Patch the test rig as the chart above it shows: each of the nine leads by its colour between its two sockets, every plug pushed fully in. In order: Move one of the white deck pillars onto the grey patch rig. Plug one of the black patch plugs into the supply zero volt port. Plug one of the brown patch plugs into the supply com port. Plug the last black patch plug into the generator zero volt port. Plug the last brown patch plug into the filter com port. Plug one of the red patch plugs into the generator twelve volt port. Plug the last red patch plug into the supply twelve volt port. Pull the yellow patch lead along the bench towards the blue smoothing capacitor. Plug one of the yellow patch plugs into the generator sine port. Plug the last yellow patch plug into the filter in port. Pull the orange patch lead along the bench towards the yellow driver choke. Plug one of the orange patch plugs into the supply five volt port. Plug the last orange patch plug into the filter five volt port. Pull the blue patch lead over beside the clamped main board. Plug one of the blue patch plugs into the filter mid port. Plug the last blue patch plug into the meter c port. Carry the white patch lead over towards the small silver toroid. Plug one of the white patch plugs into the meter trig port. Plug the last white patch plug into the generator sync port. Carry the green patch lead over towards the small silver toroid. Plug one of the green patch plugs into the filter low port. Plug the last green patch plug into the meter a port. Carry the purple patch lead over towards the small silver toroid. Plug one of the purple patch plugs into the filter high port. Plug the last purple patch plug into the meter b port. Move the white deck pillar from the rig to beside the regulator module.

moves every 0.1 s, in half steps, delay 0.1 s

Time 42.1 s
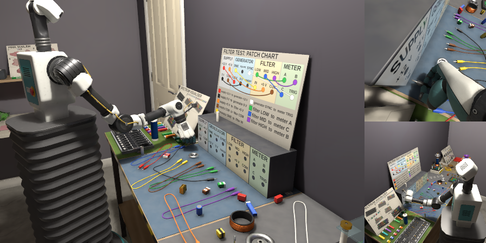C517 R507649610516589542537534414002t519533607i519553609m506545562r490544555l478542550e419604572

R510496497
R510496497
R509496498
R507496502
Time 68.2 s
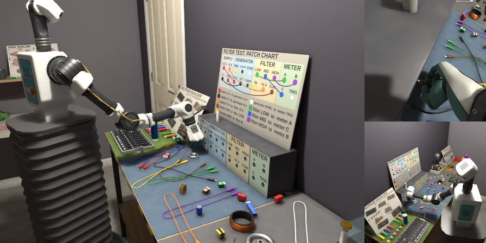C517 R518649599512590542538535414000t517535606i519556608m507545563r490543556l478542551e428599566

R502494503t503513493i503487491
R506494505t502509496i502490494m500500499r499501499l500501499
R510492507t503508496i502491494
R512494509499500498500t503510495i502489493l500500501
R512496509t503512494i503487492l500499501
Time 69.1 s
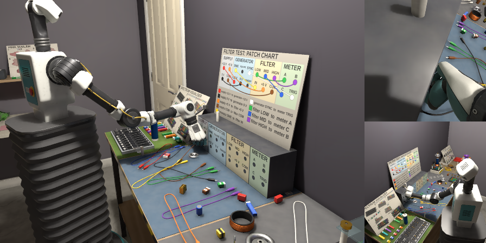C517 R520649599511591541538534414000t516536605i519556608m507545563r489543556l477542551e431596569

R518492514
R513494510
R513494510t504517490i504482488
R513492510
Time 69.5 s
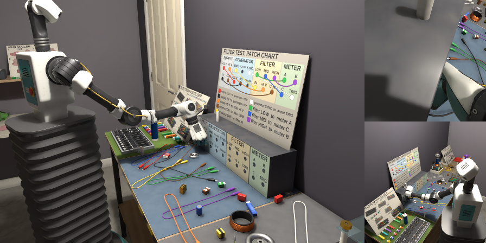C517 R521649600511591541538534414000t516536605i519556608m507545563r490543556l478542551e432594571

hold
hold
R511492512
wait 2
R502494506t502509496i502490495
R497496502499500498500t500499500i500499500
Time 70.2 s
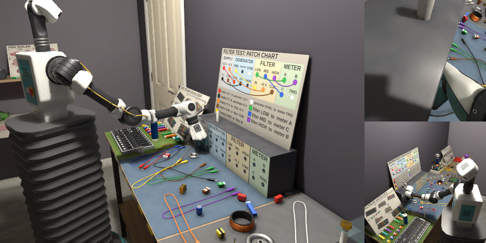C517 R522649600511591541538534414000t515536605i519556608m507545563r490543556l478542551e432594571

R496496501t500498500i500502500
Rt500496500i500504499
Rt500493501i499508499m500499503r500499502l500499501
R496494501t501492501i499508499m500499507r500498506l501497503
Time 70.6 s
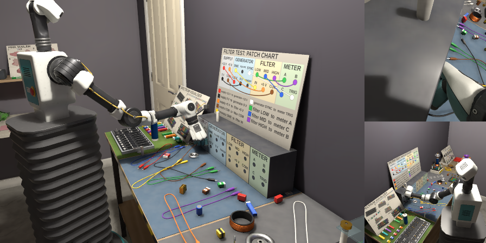C517 R522649600512591540538533414005t515533605i518560608m507545563r490543556l478542551e431596570

R493488498t502497501m500498507r500499504l500499504
R490480493i500501500m499499507r501497504l501499503
R483464477498504501500m499500505r500498504l501500505
R478452454496510501500r500499505
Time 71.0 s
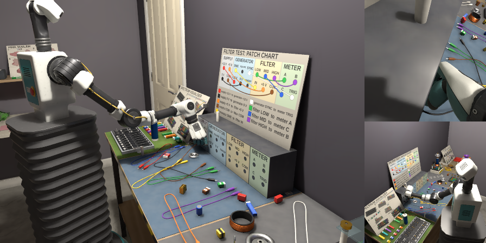C517 R520646599512591540538533414012t517528606i517566607m506543571r490541561l478540555e431596569

R483458423492516499500l500499504
R487470398488522497500m500500501l500500502
R496482386485526496500
R498486382484526495500
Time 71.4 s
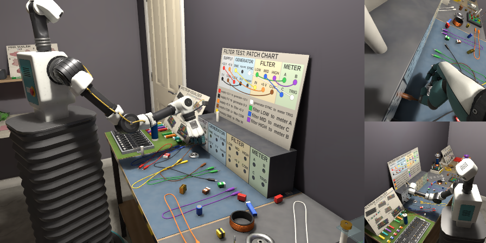C517 R518640583517593533527527408011t517529606i518566607m506543574r490540566l479539559e430600559

R496486384484526495500
R492486384485524496500
R487490385483524497500
R486498384483526497500
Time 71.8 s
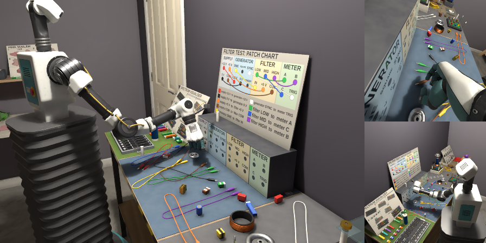C517 R518638559525595519512517402011t517529606i518566607m506543574r490540566l479539559e430601544

R484508385485526496500
R488516387485526496500
R488524392485524496500
R490530403485524496500
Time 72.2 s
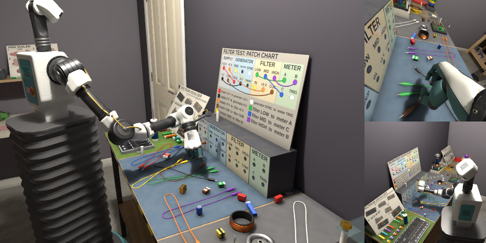C517 R516640536529596504494506400011t517529606i518566607m506543574r490540566l479539559e429600529

R491536427490518497500
R492534456493510498500
R496522481496504498500
hold
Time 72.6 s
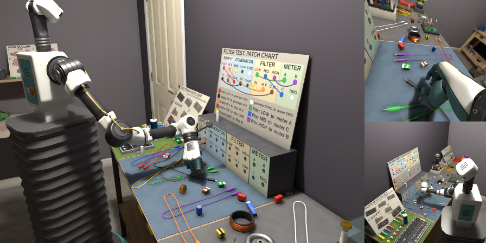C517 R515648522531595495484500401011t517529606i518566607m506543574r490540566l479539559e428599523

hold
R497496502
hold
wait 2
R510506500
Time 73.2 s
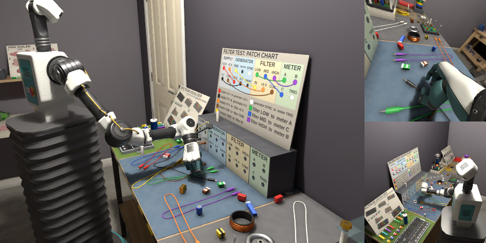C517 R515648522531595494484499401011t517529606i518566607m506543574r490540566l479539559e427599524

R522516499501502502500
R535526497
R539532496501502502500
R532534496
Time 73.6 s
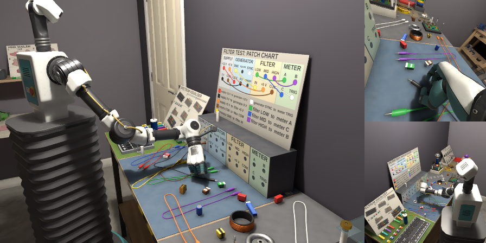C517 R520653521530595495483500402011t517529606i518566607m506543574r490540566l479539559e430599529

R517530500
R506524501
R500518500
hold
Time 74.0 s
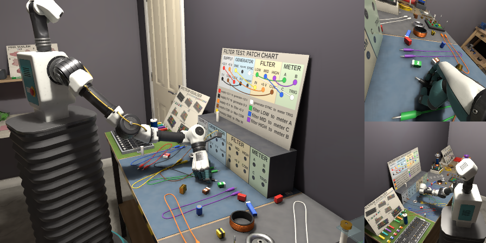C517 R524659521530595495482500402011t517529606i518566607m506543574r490540566l479539559e435596538

R494502499
hold
Rt500500501
hold
Rt500504501i500496501
hold
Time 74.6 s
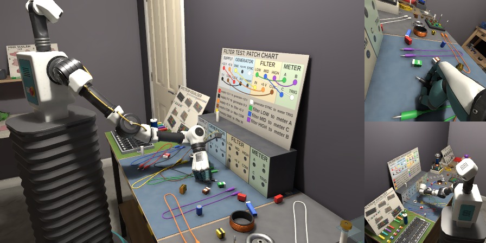C517 R524659521530595495482500402011t517529606i518565607m506543574r490540566l479539559e435596539

Ri500495500
Rt500503500i501495500
Ri501495500
Rt500498500i501495500
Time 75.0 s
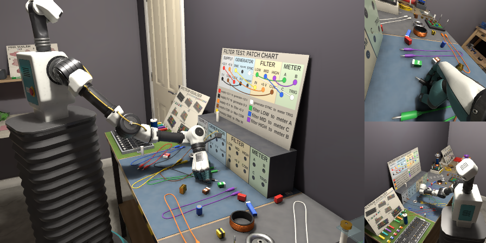C517 R524659521530595495482500402004t518533606i518560608m506543574r490540566l479539559e435596539

Ri499500500
Rt500500499i500499499
Rt500504499i500498499m500500497r500500497l500500497
Ri501497499l501500497
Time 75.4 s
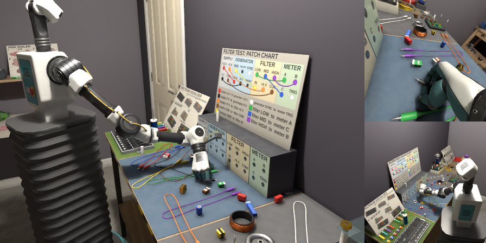C517 R524660521530595495482500402004t518532605i519558607m506543574r490540566l479539559e435596539

Rm500500497r500500497
Rt500503499i501496499m500500497r500500497l501501498
Ri500496499m500500497l501500498
Rm500500497r500500497l500500498
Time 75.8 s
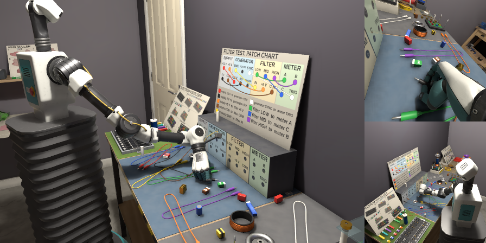C517 R524660521530595495482500402001t518534605i519557607m506543570r490540562l479540556e435596539

Rt500503499m500500497r500500497l500500498
Rt500505498i501494498m500500497l500500498
R496494501t501511495i502489494m500501498r500501498l500501498
R498486501t502517491i504483490m500501498
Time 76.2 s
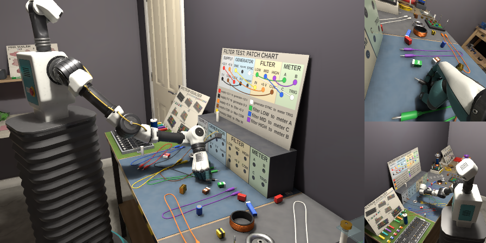C517 R524659521530595495482500402001t518535605i519557607m506543566r490540559l479540553e435596539

R498476501t502518490i504483489m500501498r500501499l500501499
R497466502t502515492i503486492m500501498r500501498l500501499
R498452511503496500500t501510496i502490495m500501498l500501498
R502438526506492501500t501508497i502492496
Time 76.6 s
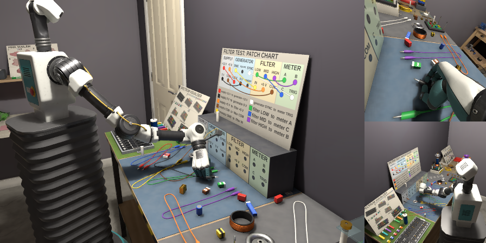C517 R524655521530595495482500402000t518535605i519556607m506545563r490541557l478541552e435596537

R502432550511484502500r500501499
R501438576514476502500
R503448592517470503500t502511494i501490494r499501499
R505456598520468503500t502513493i501488492
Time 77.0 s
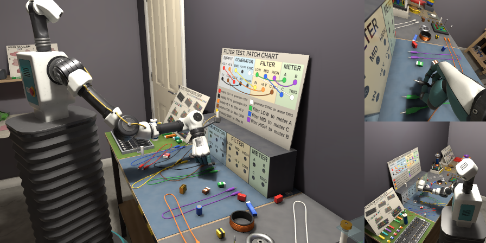C517 R525644533529596506495508400001t517535606i520556608m506545562r490542556l478542550e434596533

R508468598522470503500t502508496i500492495
R507482594524470502500r500501500
R496500585524470502500
R483516575524468502500t502510495i501491495
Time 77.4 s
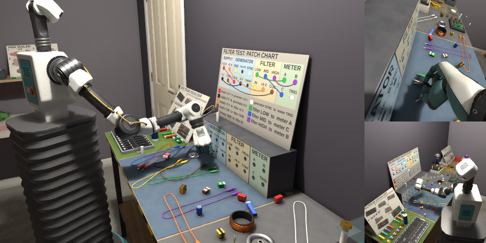C517 R526639553524594526515522404001t517535606i520556607m506545562r490543556l478542550e434597537

R480532567521470502500t502509496i501492496
R484540559518472501500t502510495i501491495
R498538548513480500500t502509496i501492496
R512528533508488501500t502510495i501491495
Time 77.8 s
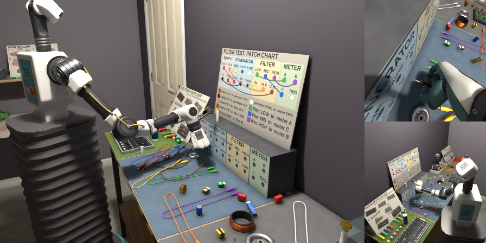C517 R523646566516589542533535413001t517535606i519556607m506545562r490543556l478542550e431599538

R514514519504496499500t502509496i501492496
Rt502511494i502490494
Rt502510495i502491495
Rt502509496i502492496
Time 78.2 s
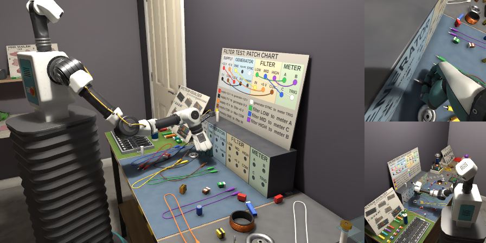C517 R526649570514588545536538415001t518535606i519556608m506545562r490543556l478542550e432599542

hold
hold
hold
R496496498
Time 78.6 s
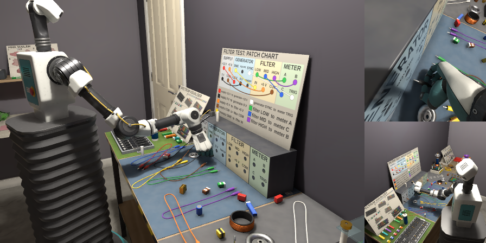C517 R525649570514588545536538415001t518535606i520556608m506545562r490543556l478542550e432599542

hold
hold
hold
R500496500
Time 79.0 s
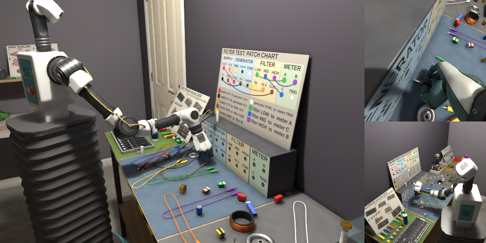C517 R525649569514588545536538415001t518535606i520556608m506545562r490543556l478542550e432599541

R503496500
R507496502
R508496501
R508498501
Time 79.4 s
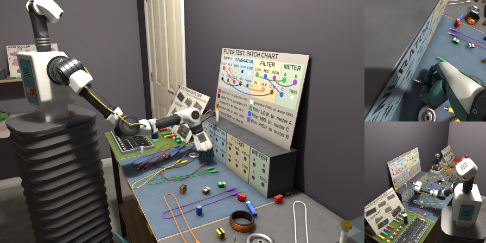C517 R526649570514588545536538415001t518535606i520556608m506545562r490543556l478542550e433599542

R507496502
R506496505
R505496504
R504496502
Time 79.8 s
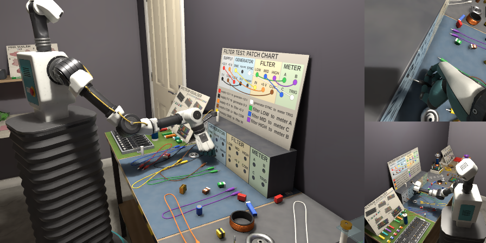C517 R528649570514588545536538415001t518535606i520556608m506545562r490543556l478542550e434598545

R501494502498502501500
R500494503498504504500
R500492503498504507500
R501492504498504507500t503509496i500491495
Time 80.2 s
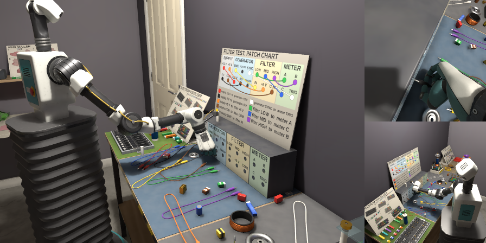C517 R529649570513589544534538414001t518535606i520556608m506545562r490543556l478542550e435597547

R501494504498504504500
R501494504498504504500t503510495i501490494
Rt504513493i503489493
Rt504515492i503487492
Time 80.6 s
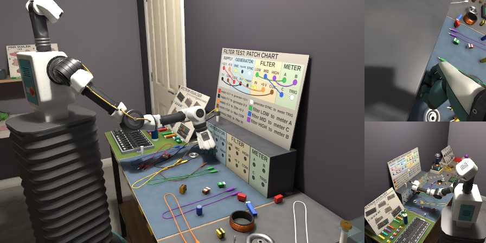C517 R529648571511590542530538412001t518535606i519556608m506545562r490543556l478542550e437594550

Rt504517491i503485491
Rt504518489i504484489
Rt504519489i504483489
R501496502
R505496504
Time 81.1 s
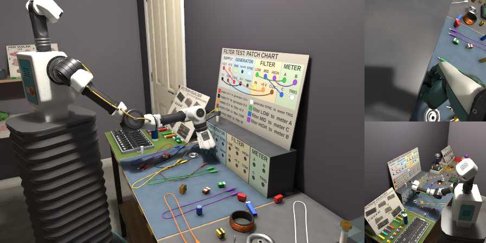C517 R529648571511590542530538412000t518535606i519556607m506545562r490543556l478542550e437594551

R509496506
R510496507
R510496507
R512494509
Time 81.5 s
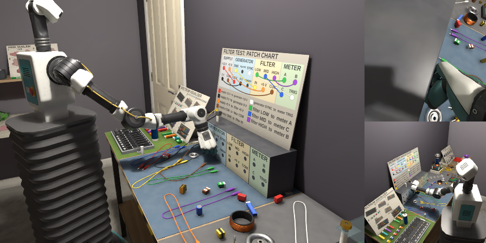C517 R531649572511590542530537412000t518536606i519556608m506545562r490543556l478542550e438593553

R516492511
R517492513
R520492513
R520494513
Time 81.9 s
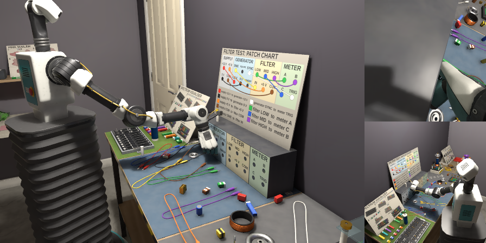C517 R532649572511590542530537412000t517536606i519556608m506545562r490543556l478542550e440591555

R516494511
R513494510500498497500t504518489i504482488
R513492510
R513490510
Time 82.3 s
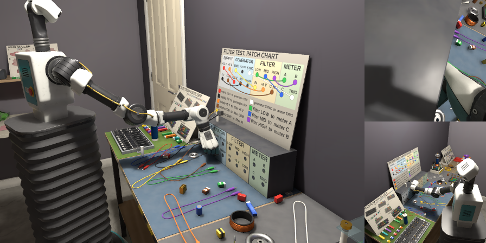C517 R533649572511590542530537412000t515536605i519556608m506545562r490543556l478542550e441589557

R511492512
hold
hold
R504494505t504511494i503488493
R497496500t501502499i501498499
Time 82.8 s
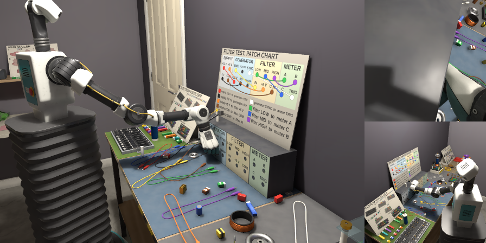C517 R533649572511590542530537412000t514536605i519556608m506545562r490543556l478542550e441589557

R496496498t500498500i500501500
Rt500496500i500504500
Rt500493500i499508499m500499502r500499501l500499501
R496494501t502492502i499509499m500499505r500499502l500499503
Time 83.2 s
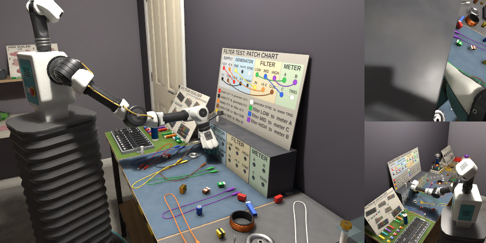C517 R533649572511590542530537412004t514533605i518559608m506545562r490543556l478542550e440591555

R492486499t503496501i499506500m500499506r500498506l501497504
R489478496t503500500i500501500m500500506r500499504l501498506
R479464485t502502500m500500506r500498506l501499503
R466454478498500497500t501501500i500499500m500500505r500499505l500500502
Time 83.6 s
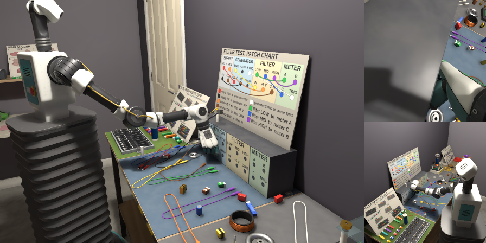C517 R532646572511590542531537412012t517528606i518566608m506544569r490541561l479539556e440592553

R447458465494496492500m500499504l500500502
R432468456489492488500m500500502
R422474448488490487500m500500501r500500501
R416472447490490487500r500500501l501500502
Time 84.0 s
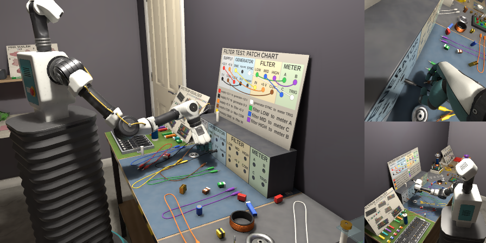C517 R522639564516591538535530411011t517529606i517565608m506544574r490540565l478539558e433598538

R416472447490490487500
R419474451489490488500
R430478460490490490500
R444484472492492493500
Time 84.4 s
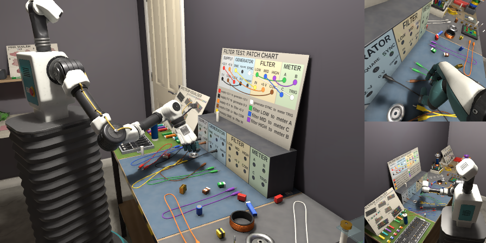C517 R506635554522592532543520412011t517529606i517565608m506544574r490540566l479539559e423598514

R465490486
R485496496499498498500
hold
R501498504
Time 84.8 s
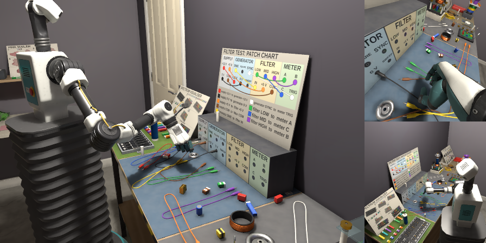C517 R501633551524592531546517413011t517529606i517565608m506544574r490540566l479539559e420592502

hold
hold
B497496505
B494491513
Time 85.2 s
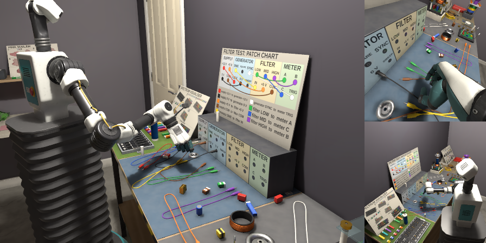C517 R501633551524592530546517413011t517529606i517565608m506544574r490540566l479539559e420593502

B490485522
B486480528
B483475535
B481471540
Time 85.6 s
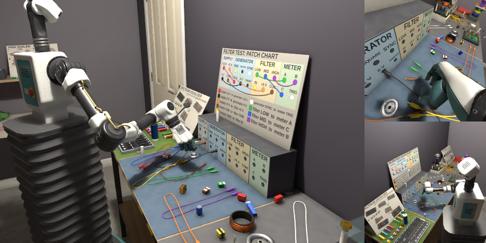C517 R504633554521592532552517416011t517529606i517565608m506544574r490540566l479539559e425592499

B480468544
B478466548
B478465549
B478466548
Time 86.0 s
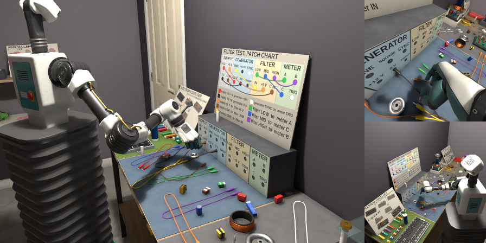C517 R509633559517592535563517424011t517529606i517565608m506544574r490540566l479539559e438592495

B478467547
B480470543
B482473538
B485477533
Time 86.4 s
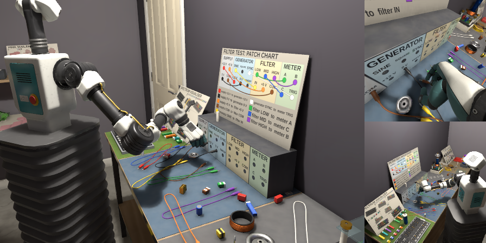C517 R514633565512592537572517433011t517529606i517565608m506544574r490540566l479539559e452593493

B488482525
B491487518
B495493510
hold
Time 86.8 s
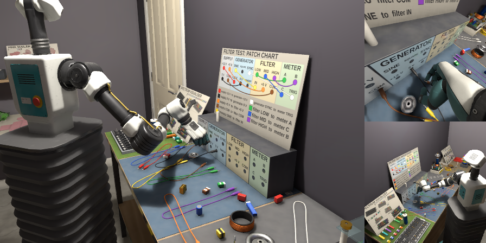C517 R516633569510592537576517438011t517529606i517565608m506544574r490540566l479539559e460593492

hold
hold
hold
hold
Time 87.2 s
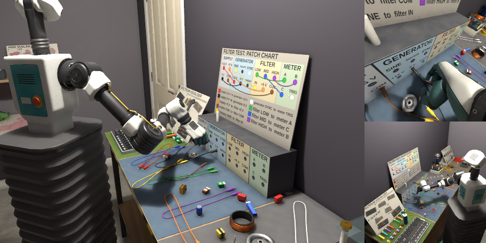C517 R516633569510592537577517438011t517529606i517565608m506544574r490540566l479539559e461593492

hold
hold
hold
hold
R494504485496500498500
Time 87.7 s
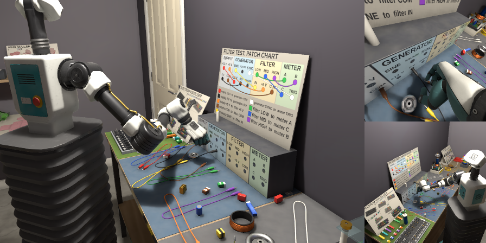C517 R516633569510592537577517438011t517529606i517565608m506544574r490540566l479539559e461593492

R489512466492502493500
R484526445488502491500
R480536433486504491500
R479536428484504489500
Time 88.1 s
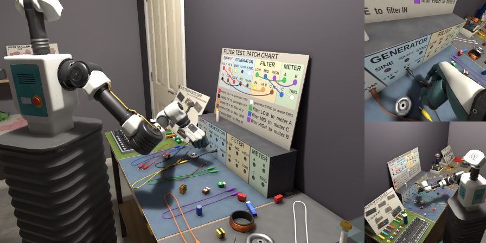C517 R515636563513593533577512437011t517529606i517565608m506544574r490540566l479539559e460591487

R481532434487504490500
R484532455490502493500
R490530480
R494522495
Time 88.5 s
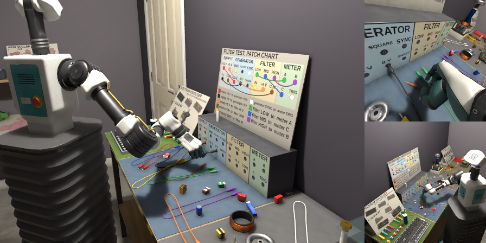C517 R512643550520595525576501435011t517529606i517565608m506544574r490540566l479539559e456590479

hold
hold
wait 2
R500496503
R505498506499498498500
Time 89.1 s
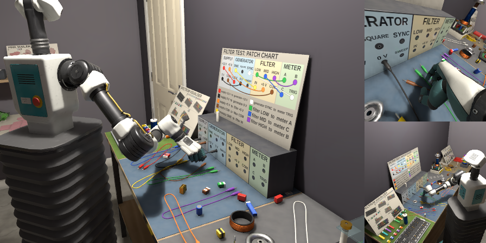C517 R511646549520595524576500434011t517529606i517565608m506544574r490540566l479539559e453593479

R512502516
R522506526500496500500
R531510535500492500500
R531522532
